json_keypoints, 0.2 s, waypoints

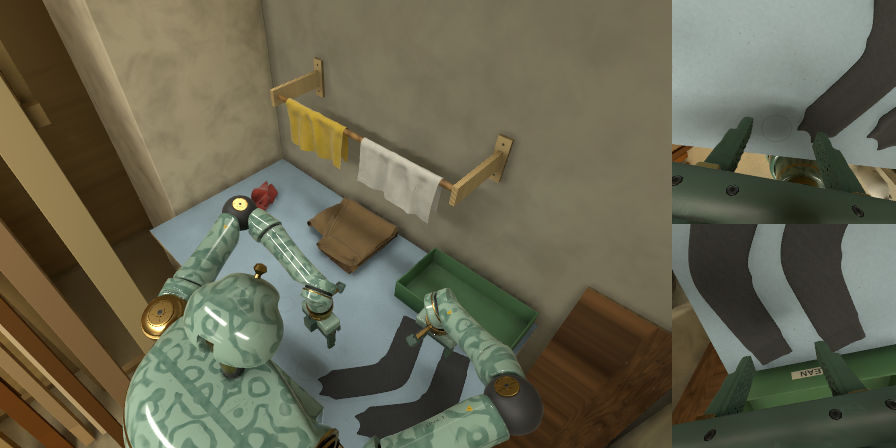R 518 -190 155, 13 0 -99, 8 100 1, 67. L 347 71 142, 0 0 -100, -19 -98 0, 67. Base. Camera -57 -355 1158, 53 47 -70, 65 -76 -2
{"right": {"points": [501.5, -189.1, 274.1, 514.1, -232.9, 154.9, 521.1, -146.3, 155.5]}, "left": {"points": [346.9, 70.8, 262.2, 338.9, 28.6, 142.0, 355.6, 113.9, 142.4]}, "base": [0.0, 0.0, 0.000]}

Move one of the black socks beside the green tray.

{"right": {"points": [511.9, -194.8, 260.1, 528.1, -237.4, 141.6, 534.1, -154.7, 141.7]}, "left": {"points": [335.7, 32.0, 250.8, 330.2, -10.2, 131.1, 342.3, 71.9, 130.4]}, "base": [-0.2, -0.7, 0.000]}
